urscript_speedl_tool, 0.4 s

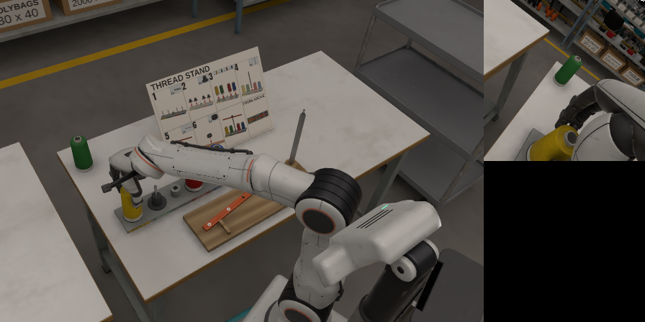R -229 1013 767, 1 100 -2, -57 2 82, 45, tips 21 31 176, 34 97 178, 8 97 178, -14 60 80, -31 60 72. Base. Camera 1890, 6 74 67, 100 -8 0

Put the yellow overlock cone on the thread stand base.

speedl(in_tool([0.000, -0.001, -0.046, 0.00, 0.00, 0.00]), a=5)
rq_move(121)
set_thumb([0.000, -0.036, 0.000])
set_index([0.000, 0.039, 0.000])
set_middle([0.000, 0.039, 0.000])
set_ring([0.001, -0.003, 0.015])
set_little([0.000, -0.007, 0.012])
set_base([0.000, 0.000, 0.000])
